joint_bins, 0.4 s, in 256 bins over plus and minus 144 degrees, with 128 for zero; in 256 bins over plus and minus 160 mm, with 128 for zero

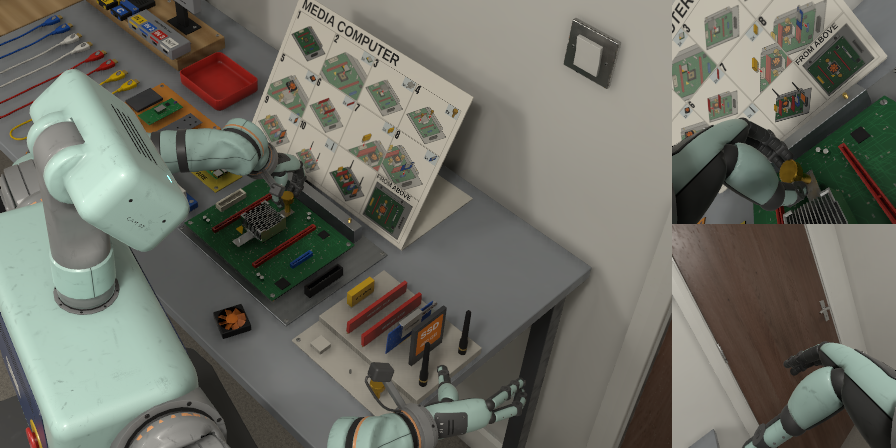R joints 1 13 -12 143 11 -72 111, 440 -176 257, 72 60 -35, 67 -74 11, 81, tips 13 -10 103, 18 89 104, 3 90 105. L joints 10 57 -14 108 52 -82 78, 457 413 63, 0 -1 -100, -91 -41 1, 26, tips 13 -20 104, 18 -58 105, 3 -59 105. Torso joints 289. Base. Camera -85 -733 1306, 34 61 -72, 88 -48 1

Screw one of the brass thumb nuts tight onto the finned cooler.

128 128 128 128 128 128 128 255 128 128 128 128 128 128 128 128 128 137 106 136 120 125 82 173 59 128 125 129 128 130 129 128 132 128 129 128 128 128
